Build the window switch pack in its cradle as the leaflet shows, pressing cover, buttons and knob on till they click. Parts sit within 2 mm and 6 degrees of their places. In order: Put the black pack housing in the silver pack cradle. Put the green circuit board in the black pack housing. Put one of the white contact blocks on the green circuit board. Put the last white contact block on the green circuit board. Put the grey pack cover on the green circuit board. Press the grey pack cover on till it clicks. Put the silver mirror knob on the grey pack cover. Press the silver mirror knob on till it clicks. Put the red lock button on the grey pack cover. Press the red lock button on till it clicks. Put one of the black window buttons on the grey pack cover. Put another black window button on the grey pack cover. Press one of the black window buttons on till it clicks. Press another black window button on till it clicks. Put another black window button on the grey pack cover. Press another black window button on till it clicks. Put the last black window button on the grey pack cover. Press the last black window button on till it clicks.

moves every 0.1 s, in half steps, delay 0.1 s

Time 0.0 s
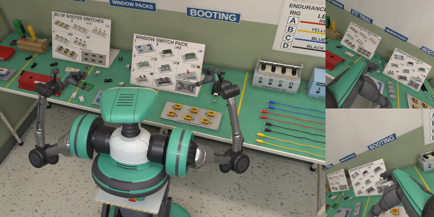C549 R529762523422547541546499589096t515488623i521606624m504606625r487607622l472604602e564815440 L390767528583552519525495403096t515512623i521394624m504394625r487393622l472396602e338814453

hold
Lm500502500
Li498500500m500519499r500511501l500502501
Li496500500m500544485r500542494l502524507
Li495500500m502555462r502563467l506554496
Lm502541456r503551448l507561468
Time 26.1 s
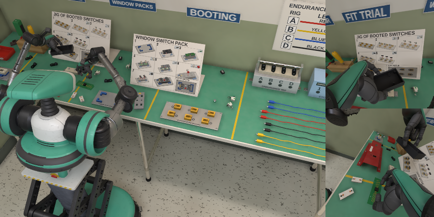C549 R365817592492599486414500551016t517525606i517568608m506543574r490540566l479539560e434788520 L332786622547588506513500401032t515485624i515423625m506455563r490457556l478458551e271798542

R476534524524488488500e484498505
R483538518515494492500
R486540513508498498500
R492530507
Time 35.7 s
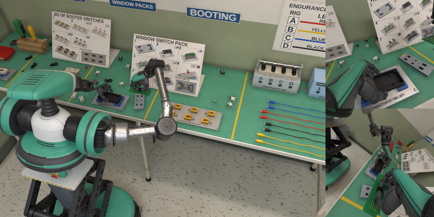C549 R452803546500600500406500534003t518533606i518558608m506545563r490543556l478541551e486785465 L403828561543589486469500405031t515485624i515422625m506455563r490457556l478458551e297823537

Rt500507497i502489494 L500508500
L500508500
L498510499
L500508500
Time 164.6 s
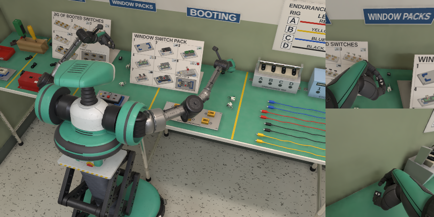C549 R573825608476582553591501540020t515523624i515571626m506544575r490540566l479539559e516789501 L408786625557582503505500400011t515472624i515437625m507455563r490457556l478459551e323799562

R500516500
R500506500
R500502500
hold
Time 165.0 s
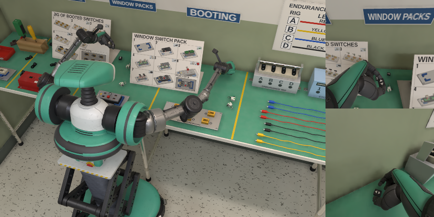C549 R573828608477582553592500540020t515523624i515571626m506544575r490540566l479539559e516790501 L408786625558582503505500400011t515472624i515437625m507455563r490457556l478459551e323799562

hold
R500508500500504500500
R497518501500506500500
R497524501498506499500
R497524501
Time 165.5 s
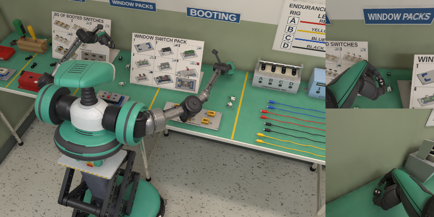C549 R573830608478582553593500538020t515523624i515571626m506544575r490540566l479539559e515791501 L408786625558582503505500400011t515472624i515437625m507455563r490457556l478459551e323799562

R500518500500502500500
R500512500
R500508500
R498508499
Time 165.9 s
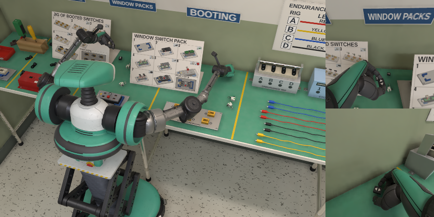C549 R573834608479582553593500536020t515523624i515571626m506544575r490540566l479539559e515792501 L408786625558582503505500400011t515472624i515437625m507455563r490457556l478459551e323799562

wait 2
R499508502
Ri500500499
Rt499499500
R499506502t500502501i500496500
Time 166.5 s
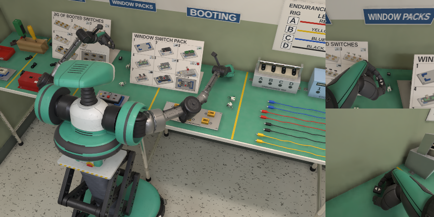C549 R573834608479582554593500536019t516523624i515571625m506544575r490540566l479539559e514792502 L408786625558582503505500400011t515472624i515437625m507455563r490457556l478459551e323799562

R502498501t499504500
R502492501
R502492501t499506500i500495500
R500492500t500504500i500495500
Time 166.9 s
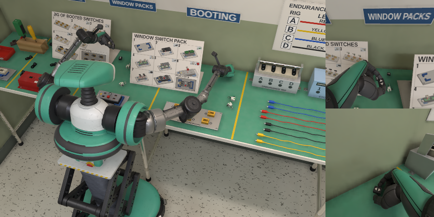C549 R573833608479582553593500536013t515527624i515567626m506544575r490540566l479539559e515792502 L408786625557582503505500400011t515472624i515437625m507455563r490457556l478459551e323799562

Rt500504500i500494500
R500494500t500504500i500494500
R499478497t500504500i500494500
R497456494t500503499i500496499m500500499e516484479
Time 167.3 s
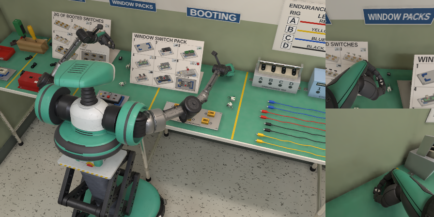C549 R573831608479582553593500536008t515530625i515562626m506544575r490540566l479539559e515791501 L408786625558582503505500400011t515472624i515437625m507455563r490457556l478459551e323799562

R490434481t501509497i502491496m500500497r500500498l500500498
R480424465t501514495i502486494r500500497
R469426443t501515495i502487495m500500497l501500497
R460436427i502487496m500500497r500500497
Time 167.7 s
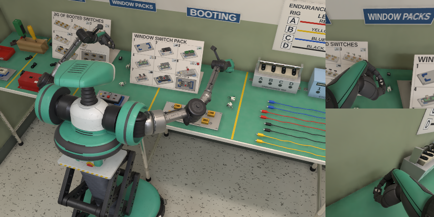C549 R569817601480582554593500536006t515531624i516560625m506544572r490540563l479539557e522788489 L408786625558582503505500400011t515472624i515437625m507455563r490457556l478459551e323799562

R452452416m500500497r500500497l501501497
R447466408501494503500m500500497
R444480405501484503500i502486495m500500497r500500497l500500498
R447488404499472502500m500500497l500500498
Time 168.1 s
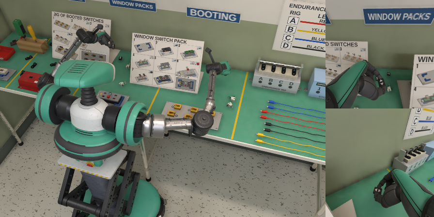C549 R559808583478581554592499540006t515531624i515561625m506544568r490540560l479540554e528784466 L408786625558582503505500400011t515472624i515437625m507455563r490457556l478459551e323799562

R449494405498464504500m500500497r500501497l500500498
R451498409498462504500
R452500416499464502500m500500497l500501499
R457502423499468502500
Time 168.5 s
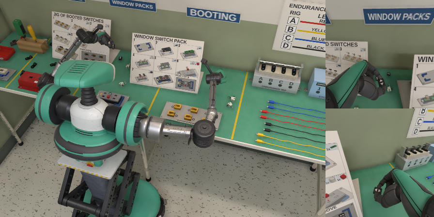C549 R548808565466582546579499561006t515531624i515561625m507544565r490541558l479540552e526771445 L408786625558582503505500400011t515472624i515437625m507455563r490457556l478459551e323799562

R464502436499474502500m500501498r499501499l500501499e479458441
R473502449499480502500e482474457
R484500471e488482476
R495502488t502513496r500501499l500501499e496494491
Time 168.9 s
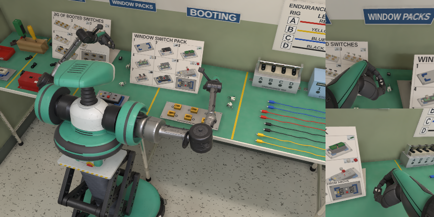C549 R542808554460582541571500571007t515531624i515561625m507545563r490541557l478541551e522764435 L408786625558582503505500400011t515472624i515437625m507455563r490457556l478459551e323798562

Re500502500
R502496501502498501500
hold
hold
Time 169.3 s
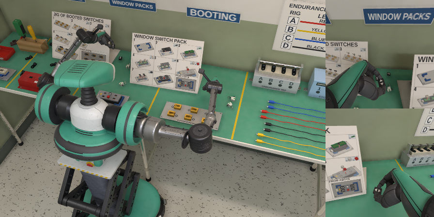C549 R542809554459582540570500572007t515531624i515561625m507545563r490542556l478542551e522764435 L408786625558582503505500400011t515472624i515437625m507455563r490457556l478459551e323799562

R500498500
B496505500
B490514501
B483524502
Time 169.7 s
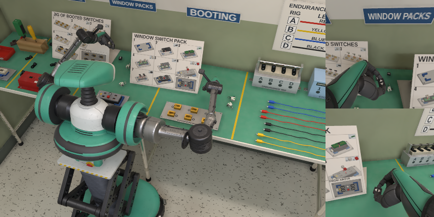C549 R540810553458582540570501572007t515531624i515561625m507545563r490542556l478542551e520764434 L406786624557582503505500400011t515472624i515437625m507455563r490457556l478459551e320799561

B477531502
B472537502
B469541503
B468542503
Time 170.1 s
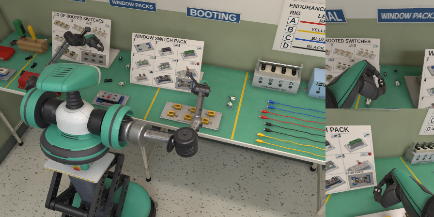C549 R521809549458582540569500572007t515531624i515561625m507545563r490542556l478542551e502764430 L386786618557582503506500400011t515472624i515437625m507455563r490457556l478459551e302798555

B470540503
B474535502
B479528502
B485520501
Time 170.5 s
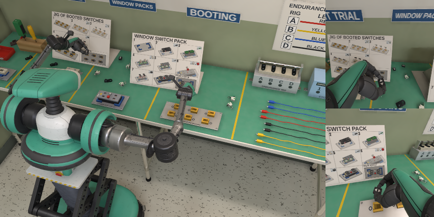C549 R502808544458582540569500573007t515531624i515561625m507545563r490542556l478542551e485764425 L367786613558582504506500400011t515472624i515437625m507455563r490457556l478459551e284799549

hold
hold
hold
hold
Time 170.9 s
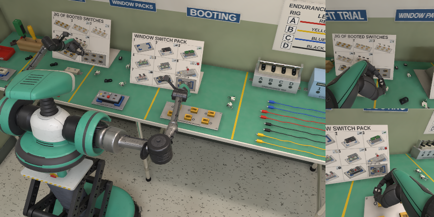C549 R500809543458582540569500573007t515531624i515561625m507545563r490542556l478542551e482764424 L365786612557582504506500400011t515472624i515437625m507455563r490457556l478459551e281799548

hold
hold
hold
hold
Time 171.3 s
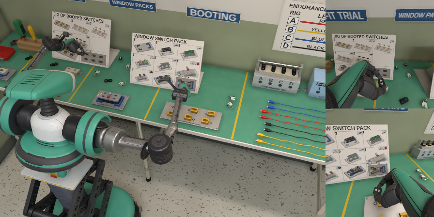C549 R500808543458582540569500573007t515531624i515561625m507545563r490542556l478542551e482764424 L365786612558582504507500400011t515472624i515437625m507455563r490457556l478459551e281798548

hold
hold
hold
R467498507500498500500
R433496515500494500500
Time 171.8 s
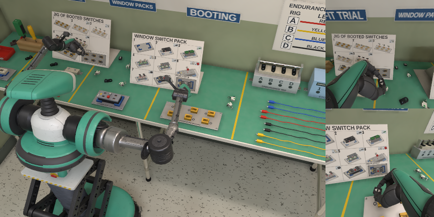C549 R499808543458582540569500573007t515531624i515561625m507545563r490542556l478542551e482764424 L365786612557582504506500400011t515472624i515437625m507455563r490457556l478459551e281798548

R407494521500492500500
R397494524500490500500
R391496526500488500500
R391494526500486500500
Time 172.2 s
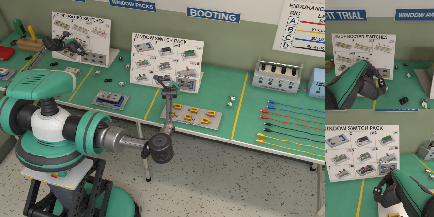C549 R480808548456582537564500577007t515531624i515561625m507545563r490542556l478542551e484765427 L365786612557582504507500400011t515472624i515437625m507455563r490457556l478459551e281798548

R391494526500486500500
R391496526500486500500
R391498526502486501500
R391498526502486501500
